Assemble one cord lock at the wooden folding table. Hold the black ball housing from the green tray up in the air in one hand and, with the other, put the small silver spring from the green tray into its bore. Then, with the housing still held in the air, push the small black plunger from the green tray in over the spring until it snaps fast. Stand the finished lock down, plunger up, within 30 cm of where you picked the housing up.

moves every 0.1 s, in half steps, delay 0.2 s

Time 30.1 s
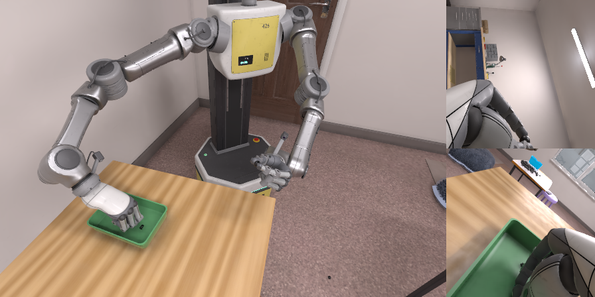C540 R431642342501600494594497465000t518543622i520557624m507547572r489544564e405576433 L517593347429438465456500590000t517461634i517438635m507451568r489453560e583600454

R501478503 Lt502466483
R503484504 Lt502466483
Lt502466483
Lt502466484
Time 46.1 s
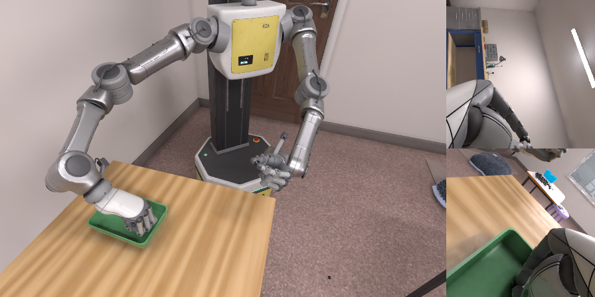C540 R440642337501599489598497482000t518542622i519560624m506547577r489543569e411577427 L517593347429438465456500590000t517461634i518438635m507451568r489453560e583600454

Lt500466484
Rm500500499r500501499 Lt500466484
Lt500466484
Lt500466484
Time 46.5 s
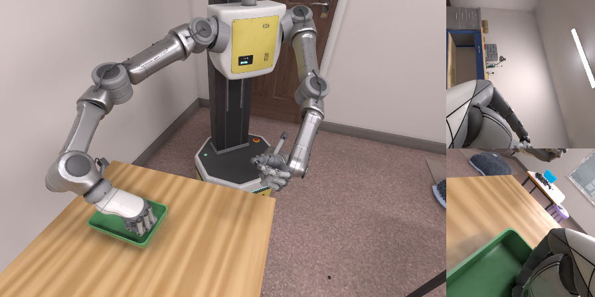C540 R440642337501599489598497482000t518542622i519560624m506547577r489543569e411577427 L517593347429438465456500590000t517461634i518438635m507451568r489453560e583600454

R501498503 Lt500466484
R501496503 Lt500466484
Lt500466484
R501494503 Lt500466484
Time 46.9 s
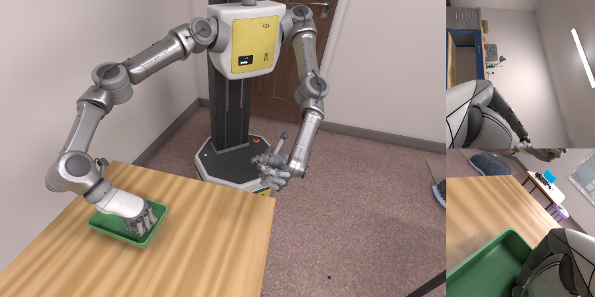C540 R440642337501599489598497482000t518542622i519560624m507547576r489544568e411576427 L517593347429438465456500590000t517461634i518438635m507451568r489453560e583600454

R501492503 Lt500466484
R501490503 Lt500466484
R501488503 Lt500466484
R501484503 Lt500466484
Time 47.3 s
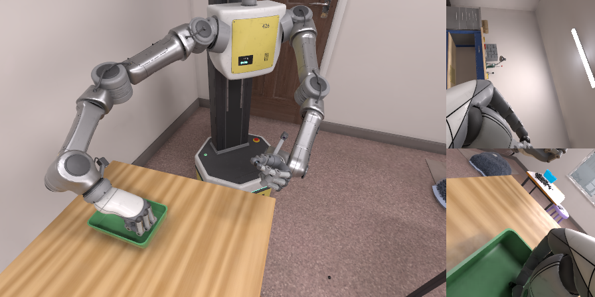C540 R440641337501599489598497482000t518543622i519559624m507547576r489544568e411576427 L517593347429438465456500590000t517461634i518438635m507451568r489453560e583600454

R502480505 Lt500466484
R502482505 Lt500466484
Lt500466484
Lt500466484
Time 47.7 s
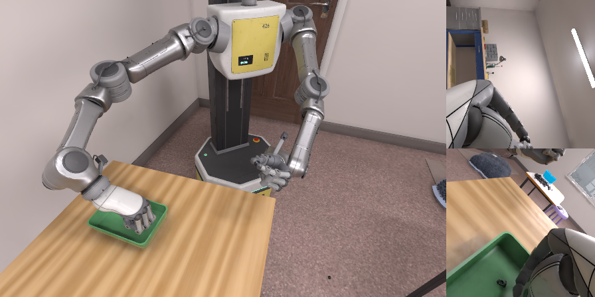C540 R440639337501599489598497482000t519544622i519559624m507547576r489544568e411574428 L517593347429438465456500590000t517461634i518438635m507451568r489453560e584600454

Lt500466484
R502490505500496500500m500500501 Lt500466484
R500482509499488502500t500500501m500500502r500499502 Lt500466484
R498470512499478502500t499495501i499503500r500499503 Lt500466484
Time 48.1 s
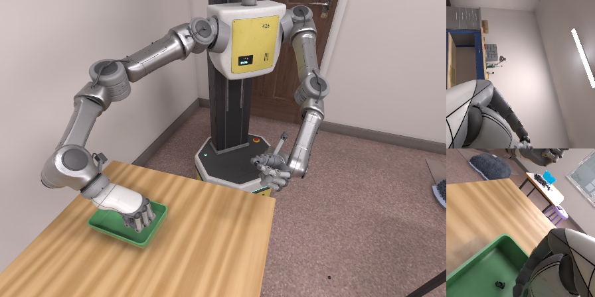C540 R440638338501599489598497482000t519544622i519559624m507547576r489544568e410574428 L517593347429438465456500590000t517461634i518438635m507451568r489453560e584600454

R496460516501468503500t499496500m500500502r500499503 Lt500466484
R496458516500468504500t499496500i499503500m500500502r500500502 Lt500466484
R498466512501474503500t499495500i499505500m500500503 Lt500466484
R500478509501484503500 Lt500466484
